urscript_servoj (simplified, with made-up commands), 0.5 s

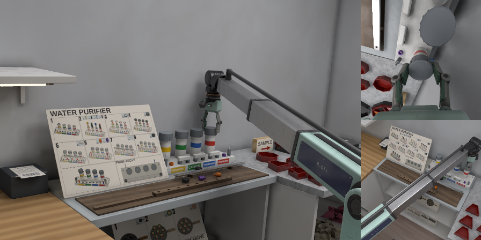R joints 20 101 282 282 0 -101 50, 992 -350 142, 0 0 -100, 94 34 0, 55. Torso joints 546. Base. Camera -327 943 495, 75 -63 -17, -64 -77 6
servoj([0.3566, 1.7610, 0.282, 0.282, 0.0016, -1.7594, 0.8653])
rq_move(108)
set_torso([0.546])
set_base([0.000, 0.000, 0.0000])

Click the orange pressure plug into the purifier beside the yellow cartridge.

servoj([0.3569, 1.7612, 0.281, 0.281, 0.0018, -1.7595, 0.9154])
rq_move(81)
set_base([0.000, 0.000, 0.0003])
